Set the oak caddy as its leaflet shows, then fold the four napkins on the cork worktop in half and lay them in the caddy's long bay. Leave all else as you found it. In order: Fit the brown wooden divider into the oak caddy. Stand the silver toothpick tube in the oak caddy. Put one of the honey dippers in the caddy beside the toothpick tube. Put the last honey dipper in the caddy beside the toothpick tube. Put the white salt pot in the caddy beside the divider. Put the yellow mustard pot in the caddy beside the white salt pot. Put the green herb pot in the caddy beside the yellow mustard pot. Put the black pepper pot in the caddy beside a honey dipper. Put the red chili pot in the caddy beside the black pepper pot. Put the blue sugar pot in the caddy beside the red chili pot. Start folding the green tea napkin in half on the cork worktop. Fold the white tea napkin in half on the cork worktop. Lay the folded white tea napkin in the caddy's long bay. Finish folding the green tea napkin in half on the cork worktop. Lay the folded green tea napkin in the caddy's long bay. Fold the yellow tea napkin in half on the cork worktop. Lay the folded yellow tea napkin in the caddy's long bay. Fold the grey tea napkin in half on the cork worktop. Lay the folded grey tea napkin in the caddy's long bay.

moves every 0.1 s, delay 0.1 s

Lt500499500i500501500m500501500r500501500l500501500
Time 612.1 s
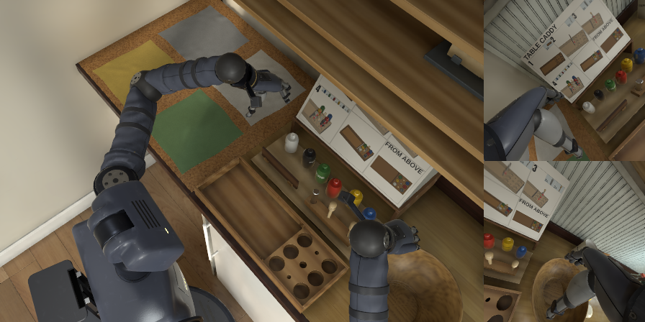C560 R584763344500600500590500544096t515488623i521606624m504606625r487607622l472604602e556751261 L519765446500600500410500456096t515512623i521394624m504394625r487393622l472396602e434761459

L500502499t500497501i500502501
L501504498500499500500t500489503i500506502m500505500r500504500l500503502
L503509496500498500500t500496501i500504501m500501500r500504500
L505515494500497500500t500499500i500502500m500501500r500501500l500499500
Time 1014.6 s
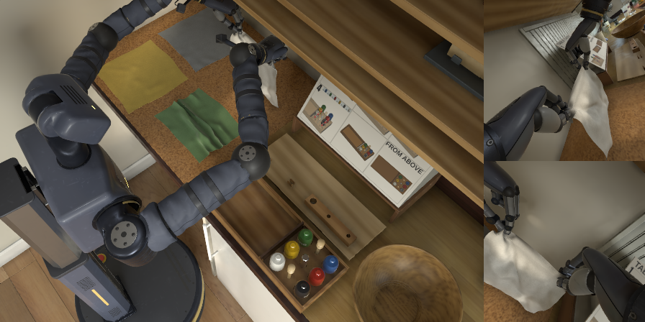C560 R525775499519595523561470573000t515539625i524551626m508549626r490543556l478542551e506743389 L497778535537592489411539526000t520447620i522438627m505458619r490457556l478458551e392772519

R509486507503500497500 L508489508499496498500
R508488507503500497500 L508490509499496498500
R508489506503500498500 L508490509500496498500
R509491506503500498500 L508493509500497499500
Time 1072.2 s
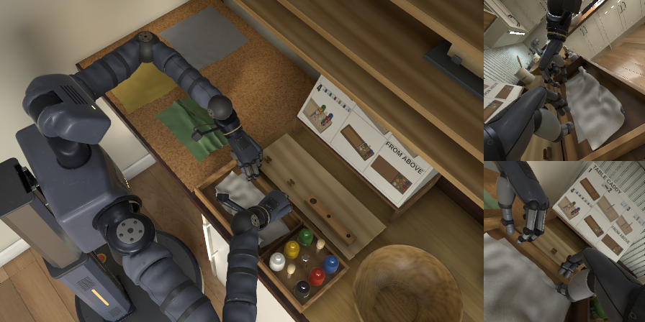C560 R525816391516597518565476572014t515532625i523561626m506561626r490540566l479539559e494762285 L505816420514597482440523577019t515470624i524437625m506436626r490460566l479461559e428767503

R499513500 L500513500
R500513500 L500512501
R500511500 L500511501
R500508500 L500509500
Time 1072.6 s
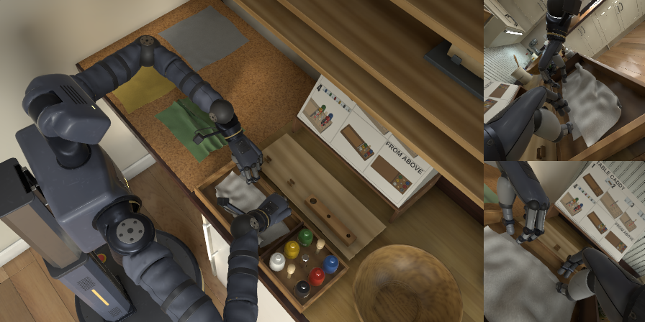C560 R525822391516597518565476572014t515533625i523561626m506561626r490540566l479539559e495762286 L505822420514597482441522578018t515470624i524437625m506437625r490460566l479461559e428772502

R500506500 L499507500
R500505500 L499505500
R500504500 L500503500
R500503500 L500502500
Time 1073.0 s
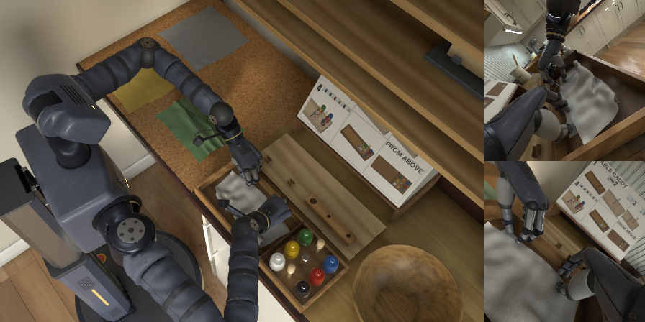C560 R525824391516597518565476572014t515533625i523561626m506561626r490540566l479539559e495763286 L505824420514597482441522578018t515470624i524437625m506437625r490460566l479461559e428773502

L500502500
R500501500
hold
R500501500
Lt500501501
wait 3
R501501499t501499500
R502501499
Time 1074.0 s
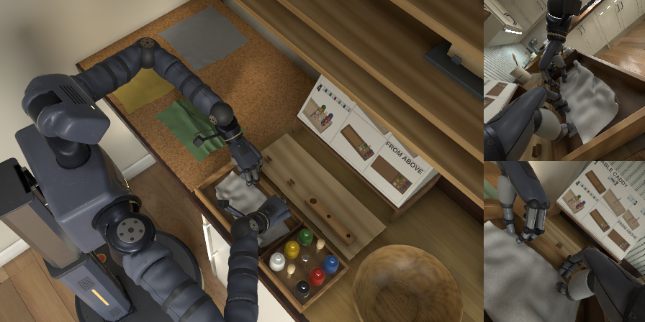C560 R525824391516597518565476572013t515533624i523561626m506561626r490540566l479539559e496763286 L505824420514597482441522578017t515469624i524437625m506437625r490460566l479461559e428773502

R503501498
R503500498t500498500
R504500497
R504501498t499498500 Lt500502500
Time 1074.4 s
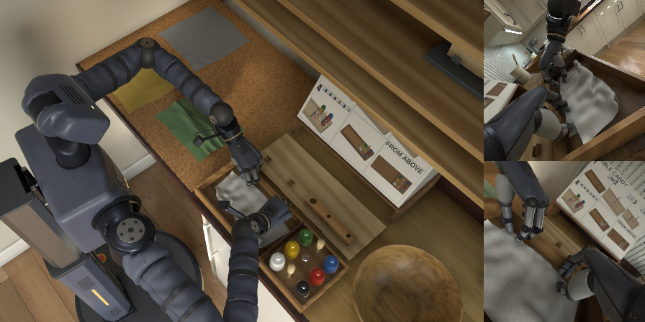C560 R525824390516597518565476572013t516533624i523561626m506561626r490540566l479539559e495763286 L505824420514597482441522578017t515469624i524437625m506437625r490460566l479461559e428773502

R503501498
R503500497
R504500497t498498501 Lt500502501
R504501497
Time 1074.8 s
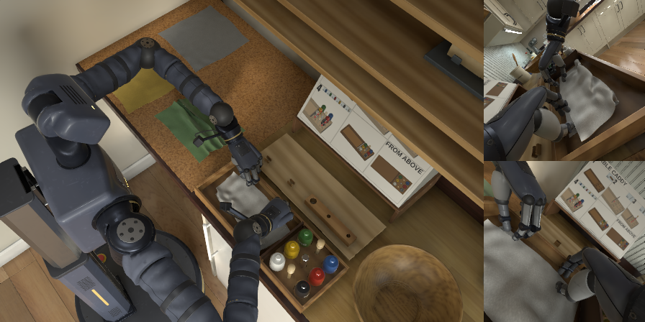C560 R527824389516597518565476572014t516533624i523561626m506561626r490540566l479539559e494763285 L505824420514597482441522578017t515469624i524437625m506437625r490460566l479461559e428773502

R503501497
R503501497 L500503500
R504501497 Lt500503500
R504501497
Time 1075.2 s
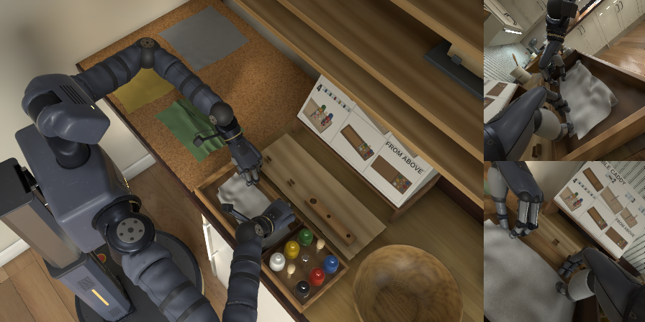C560 R528824388516597518565476572014t515533624i523561626m506561626r490540566l479539559e493762284 L505824420514597482441522578017t515469625i524437625m506437625r490460566l479461559e428773502

R504501497
R504501498t498498500
R504501498 Lt500503501
hold
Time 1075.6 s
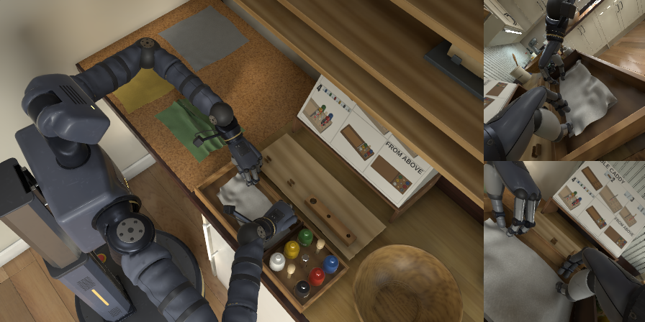C560 R529824387516597518565476572013t515533624i523561626m506561625r490540566l479539559e493762283 L505824420514597482441522578017t515469624i524437625m506437625r490460566l479461559e428773502

Rm500501500
hold
Lt501504501
Rm500502500
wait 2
R501499500m500503501 L500501500
R501497500t499499501 L500499500500499501500
R501492501499500501500 L500495500
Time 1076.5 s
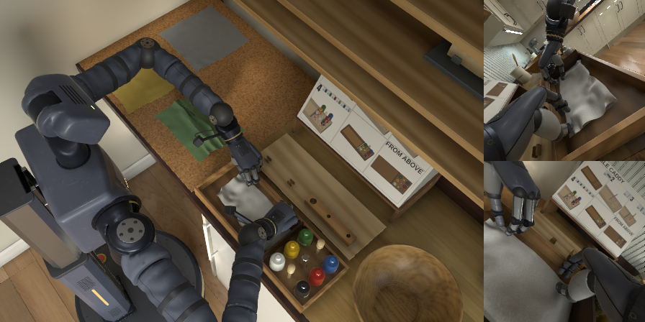C560 R530824386516597518565476572014t514532624i523561626m506560625r490540566l479539559e492762283 L505824420514598482441522578018t515470625i524437625m506437625r490460566l479461559e428773502

R500488502t501501500 L500490499501499501500
R499485502498500502500 L500486500502498501500t500499500e503485500
R498485502497500503500m500500501 L500485500502497501500t499498499m500499500e502483501
R498485504m500499500 L498485502502496501500e499484503
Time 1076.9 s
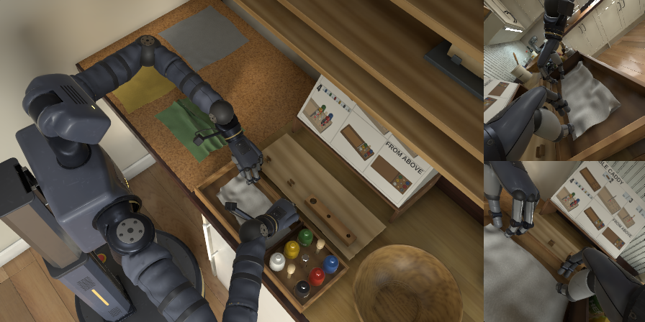C560 R530819386514598515566479573015t515532625i523561626m506563625r490540566l479539559e493761283 L505820420512598485439520576020t516472625i524437625m506437625r490460566l479461559e429768502

R496486507498499502500t500499500i500501500m500500499 L495487506502495502500i500499500m500498500r500500501e497486504
R493488512498499502500 L492489512501492502500e492484508
R490490518498499502500t500497500i500503500m500503500e515497515 L488491518501489502500t500502500i500497500m500498500e486486513
R488492521498500502500 L485492523502487502500
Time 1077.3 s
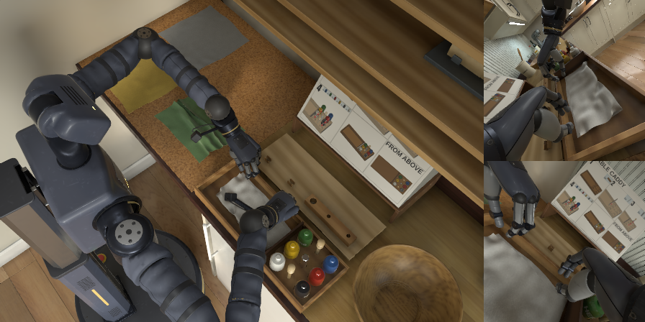C560 R528814389511598513565483574015t515532625i523562626m506562625r490540566l479539559e495761285 L503815423511599488432517572020t515471624i524436625m506435625r490460566l479461559e427763504

R487493524498500501500t500497500i500503500m500503501 L483493526502485502500t500503500i500497500m500497500
R486495524498499501500t500497500i500503500m500502500 L481495527501484502500
R486494524498499501500i500503500m500503500 L481495526501484502500t500503500i500498500m500497500
R486494524498499502500t501497500i500503500m500503500 L482494526502485502500
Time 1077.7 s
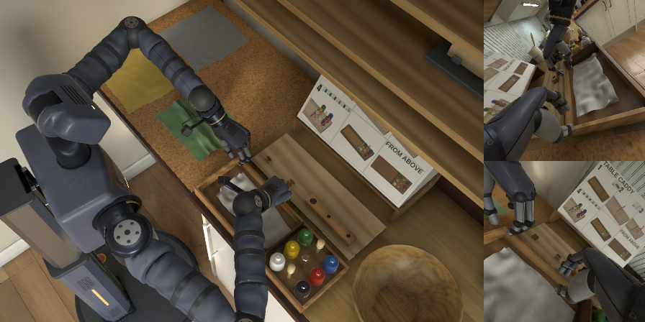C560 R522811400509599510565487575023t514528625i523566626m506566625r490540566l479539559e505759297 L495812435511599492416513553026t515474624i524433625m506432625r490460566l479461559e415759512

R486495524498499502500i500503500m500503500 L482494526502485502500t500503500i500497500m500498500
R487494524t500497500i500503500m500503500 L482494527501485503500
R486494524499499501500t500497500e516493529 L482495527501485503500t500503500i500497500m500497500e477492508
R485495525498499502500t500497500i500503500m500503500 L482495526501485503500
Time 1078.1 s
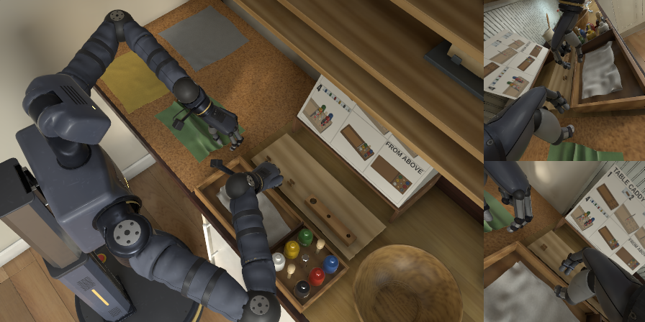C560 R516809409507599508564490576029t515525625i524569626m506569625r490540566l479539559e511758306 L488810445509599496407510536031t515476624i524430625m507430625r490460566l479461559e407758516

R485496525t500497500 L482496526501485502500t501502500i500498500m500498500
R484498526499500501500t500497500i500502500m500502500 L481498527500485502500
R483500527499500501500t500497500i500502500m500502500 L480500527500486502500t500502500i500498500m500498500
R481502527498500501500m500502500 L480501527501487502500t500502500
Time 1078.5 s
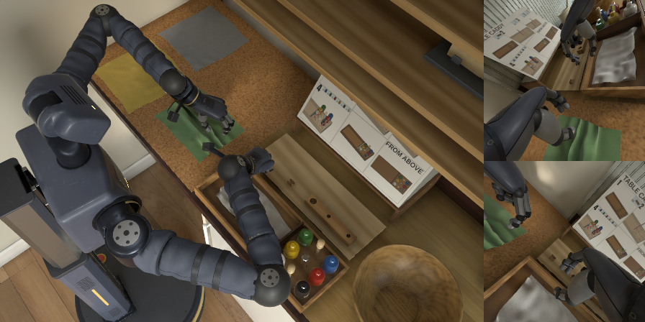C560 R509807421504600505564493576036t515521625i524572626m506572625r490540566l479539559e518756325 L479808458507600499401507511036t515479624i524428625m507428625r490460566l479461559e393756520

R480503528t500498500i500503500m500503500 L480502527501487502500t500503500i500498500m500498500
R480503528499500501500m500502500 L480503527500487502500t500502500
R481503528t500498500i500502500m500502500e503497539 L480503527500487502500t500502500i500498500m500498500e472498503
R481503527499500501500 L480502527500487501500
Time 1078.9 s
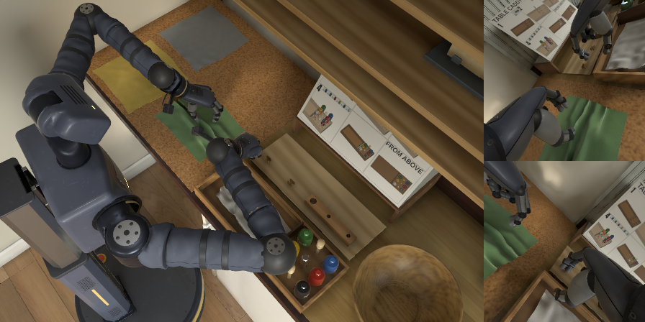C560 R500808433503600503564496577041t515519625i524575626m506575625r490540566l479539559e520755342 L470809470504600500400504492041t515481624i524425625m507425625r490460566l479461559e381757522

R480503527t500497500i500502500m500502500 L480502527500487501500t500502500i500498500m500498500
R480503528 L480503527500487502500
R481504528499500501500t500497500i500502500m500502500 L480503527500487502500t500502500i500498500m500498500
R481504528 L480502527500487502500t500502500
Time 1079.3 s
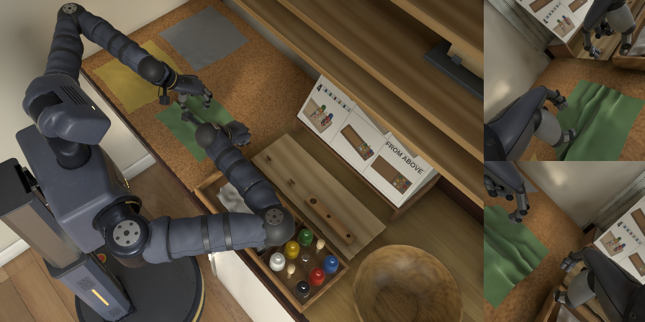C560 R493809444502600502564497577045t515517625i524577626m506577626r490540566l479539559e520755355 L462810480503600500403503475044t515483624i524423625m507423625r490460566l479461559e371757522

R481503527499500501500i500502500m500502500 L480502527500487502500t500502500i500498500m500498500
R482502524 L482502524500488501500
R485502521 L484502520500490501500
R490502515500500500500 L489501514500493501500
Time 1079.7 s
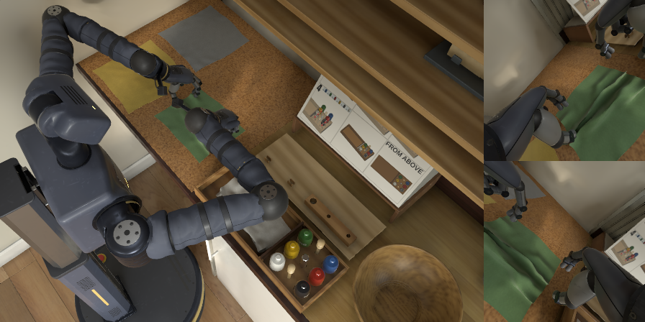C560 R484811456501600500564499577049t515515625i524579626m507579626r490540566l479539559e516756373 L453811493501600500411501455049t515485624i524421625m507421625r490460566l479461559e358759520

R494501509 L494500509500495501500
L498500504
hold
L500500500
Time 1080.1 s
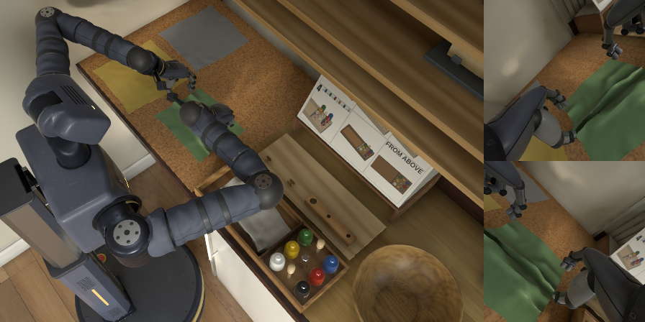C560 R482811460501600500564500577049t515515625i524579626m507579626r490540566l479539559e515756376 L450811496500600500414500450049t515485624i524421625m507421625r490460566l479461559e356759519

hold
R499500500
R499502500 L500502500
R500504500 L500504499
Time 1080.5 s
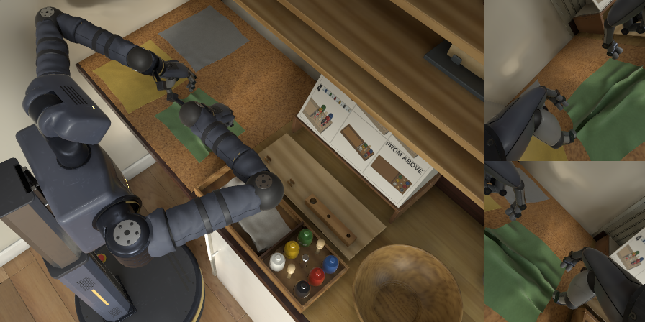C560 R481812460501600500564499577049t515515625i524579626m507579626r490540566l479539559e515756376 L450811496500600500414500450049t515485624i524421625m507421625r490460566l479461559e356759519

R499507499 L499507499
R499510498 L499509498500500499500
R498513498 L498512498
R498514498 L498514498e501500501
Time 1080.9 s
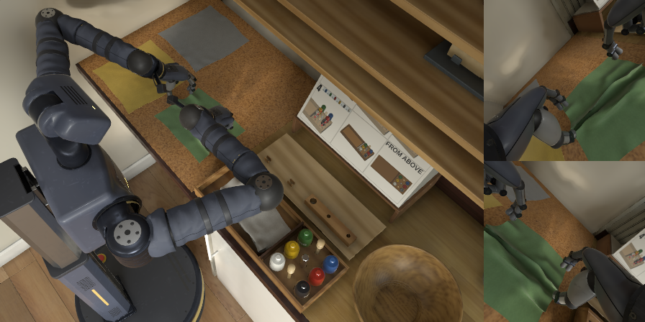C560 R481815459501600500564500577049t515515625i524579626m507579626r490540566l479539559e515758376 L450815496500600500414500450049t515485624i524421625m507421625r490460566l479461559e356760519

R498514498 L498515499
R498515498 L498514499
R497515498 L498515498
R497513498 L498514498
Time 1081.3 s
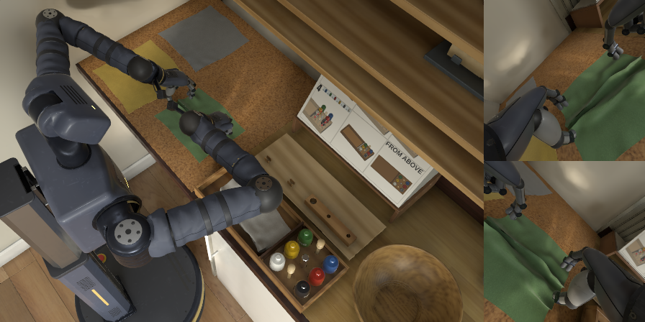C560 R480822458501600500564500577049t515515625i524579626m507579626r490540566l479539559e514761376 L449821495500600500414500450049t515485624i524421625m507421625r490460566l479461559e356761519

R498511499501500500500 L499511499
R499509499 L499509499
R500506499 L500506499
R500505499 L500505500
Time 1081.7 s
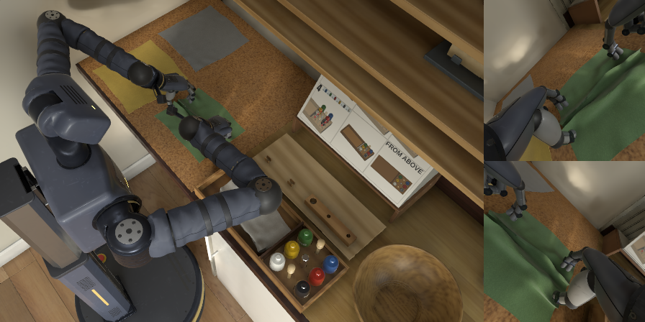C560 R479826458501600501564499577049t515515625i524579626m507579626r490540566l479539559e514765376 L449826495500600500414500450049t515485624i524421625m507421625r490460566l479461559e356762520

R500505500 L500505500
R500504500 L500504500
R500504500 L500503500501500499500
R500503500 L500503500
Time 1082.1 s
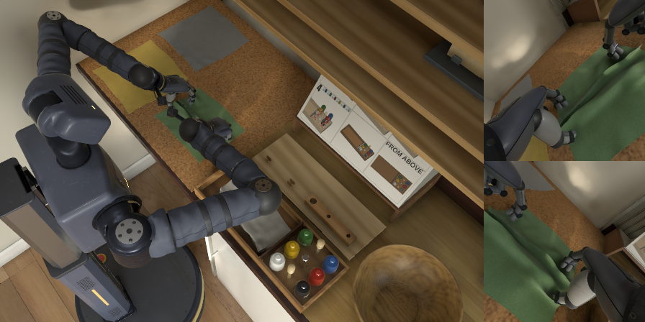C560 R480828458501600501564499577049t515515625i524579626m507579626r490540566l479539559e514766376 L449828495501600500414501450049t515485624i524421625m507421625r490460566l479461559e357763520

R500502500 L500503500500500500500
R500502500t501497500i500502500m500502500 Lt500503500i500497500m500498500
R500502499t501496500 L500501500
L499501500t500504500
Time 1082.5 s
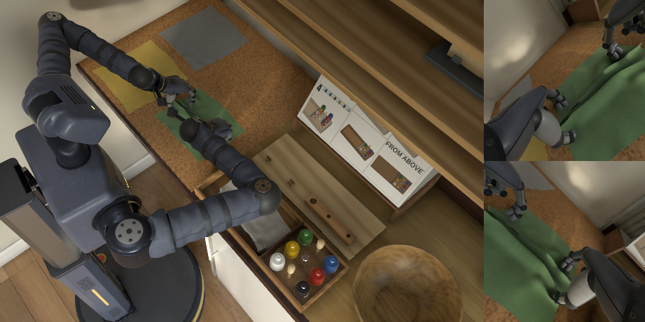C560 R480828458500600501564499577050t515515624i524580626m507581626r490540566l479539559e514766376 L449828495501600501414501450051t515486624i524419625m507420625r490460566l479461559e357763520

Rt500495500
Rt500493500i500502500m500502500 Lt501506500i500498500m500496500
Rt500493500 L499501499t501507500m499496500
Rt500493500m500503500 Lt501507500m499496500
R499501499 Lt500506500m500499500
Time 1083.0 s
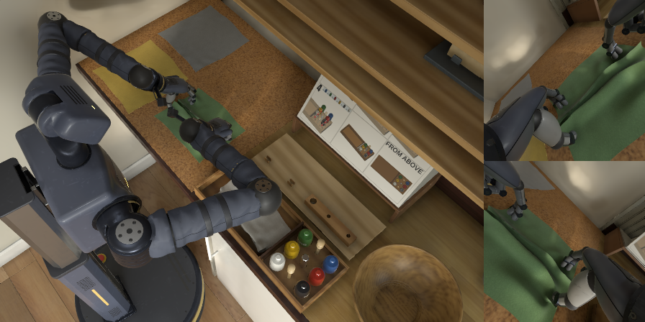C560 R480828458500600501564499577054t515513624i524582626m507582625r490540566l479539559e514766376 L449828495501600501414501450056t515488624i524417625m506417625r490460566l479461559e356763520

Rt500493500i500502500m499504500 Lt500508500i500497500m500497500
Rt500493500
R499501499 L499501499t500507501m500497501
Lm500499500
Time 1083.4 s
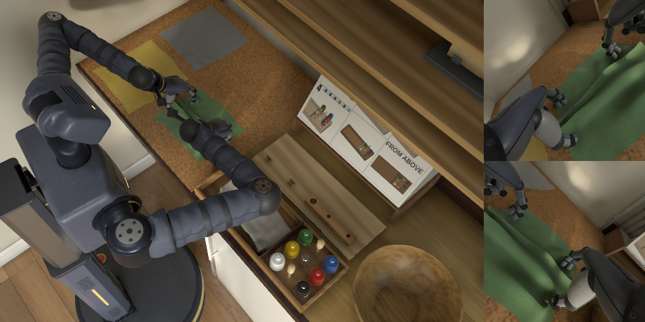C560 R480828458500600501564499577062t515508624i524584626m506585625r490540566l479539559e514766376 L449828495501600501414501450064t515493624i524414625m506414625r490460566l479461559e356763520

Rt500495500i500502500m500503500 Lt501507500i500498500m500498500
L498501499
R499501499t500493500i500503500m501504500 Lt501509499i500496500m500497500
L498501499
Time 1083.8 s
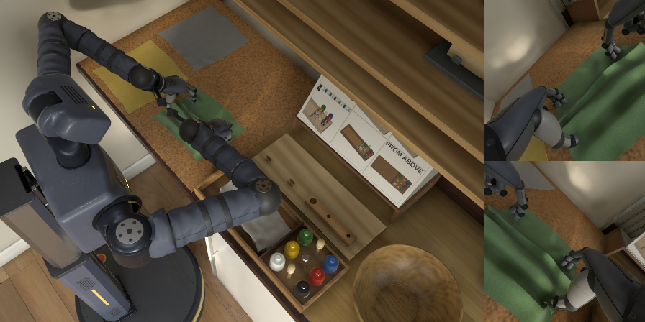C560 R479828458500600501564499577066t515506624i524586626m506587625r490540566l479539559e514766376 L448828495501600501414501450070t515497625i524413625m506412625r490460566l479461559e356763519

R499501498t500493499i500503499m501505499 Lt500508499i500496500m500496500
Lt500505499
R499501499t500494499i500503500m500503500 L499501500t500505499i500496500m500494500
Rm500500501 L499500500m500494501
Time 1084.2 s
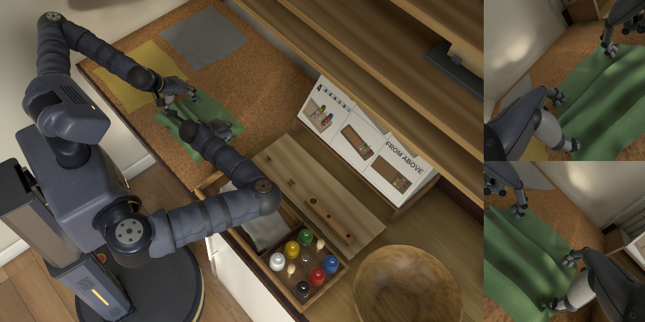C560 R479829457500600501564499577075t515501624i524589625m507592624r490540566l479539559e514766376 L448829494501600501414501450080t515504624i524408625m506409625r490460566l479461559e356763519

Rt500495500i500503500m500500501 L499500500t500500501i500496500m500491500
Lt500497501m500492500
R500501499t500497500i500503500m500502500 L500501499t500499501i500496500m500492500
R499501499 Lm500494500
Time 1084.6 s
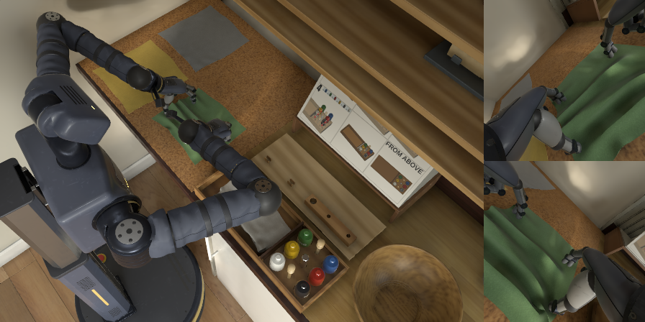C560 R479829457501600501564499577081t515497624i524592625m507593625r490540566l479539559e514766376 L447829494501600501414501450088t515505624i524404625m506401625r490460566l479461559e355763519

Rt500497500i500503500m500504500 L499500499t500502500i500496500m500493500
hold
R500501499500500499500t500494499i500503500m499504500 Lt500505499i500497500m500498500
Rm499504500 L499501500t500505499m500502500
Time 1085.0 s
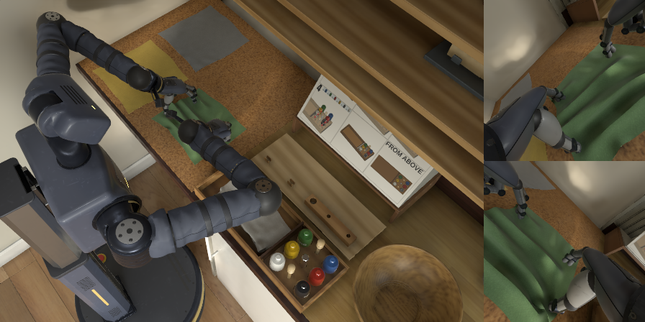C560 R479829457500600501564499577084t515497624i524595625m507596625r490540566l479539559e514766376 L447829494501600501414501450094t515506624i524399625m506394625r490460566l479461559e355763519

R499501498t499493499i500503500m500504500 L499501499t500506498i500497500m500501500
Rm500502500 L499500499t500505498
L499500499
Lt500501500
